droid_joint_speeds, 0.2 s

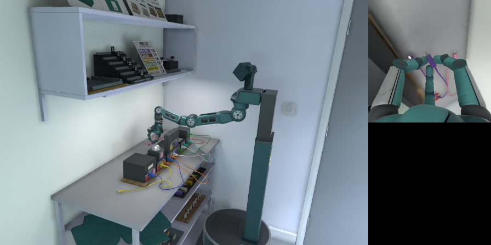R joints -7 68 39 29 -112 61, 693 110 907, 31 -6 -95, 63 -74 25, 14, tips 0 -13 151, 15 9 152, -13 7 151. Torso joints 556. Base. Camera -207 1836 1671, 34 -89 -30, -93 -36 4

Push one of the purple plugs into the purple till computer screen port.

[0.04, -0.25, 0.82, 0.26, -0.04, 0.53, 1.00, 0.000, 0.000, 0.000, 0.000, 0.000, 0.000, 0.000, 0.000, 0.000, 0.000, 0.000, 0.000, 0.00]
